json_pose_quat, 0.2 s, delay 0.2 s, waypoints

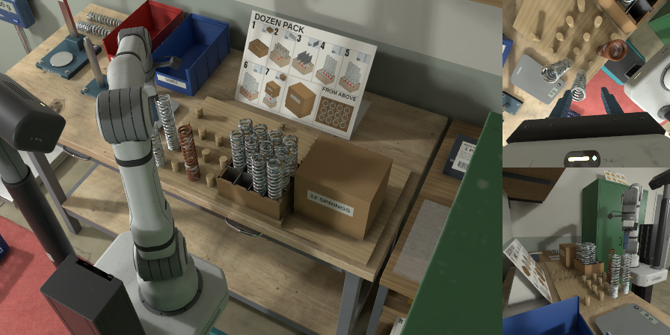R 395 233 258, 1 0 -100, -71 -71 0, 55. Base. Camera -397 -576 1300, 54 34 -77, 49 -87 -5
{"arm": {"position": [0.395, 0.233, 0.258], "rotation": [0.001, 0.923, -0.384, 0.004], "gripper": 0.055}, "base": [0.000, 0.000, 0.000]}

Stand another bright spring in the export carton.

{"arm": {"position": [0.396, 0.260, 0.253], "rotation": [0.000, 0.923, -0.385, 0.004], "gripper": 0.058}}
